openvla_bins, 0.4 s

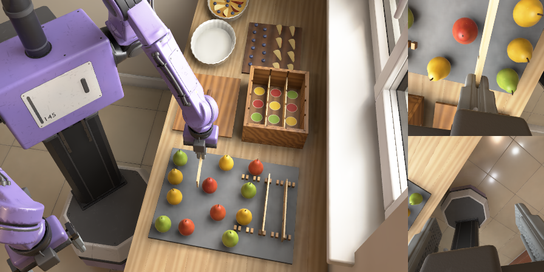R -296 248 807, 1 56 83, -80 50 -33, 94. L -7 52 1220, 1 56 83, -99 -10 8, 3. Base. Camera 1205, -1 -56 -83

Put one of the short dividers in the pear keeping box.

128 128 128 128 128 128 255 183 72 162 127 82 60 0 128 128 128
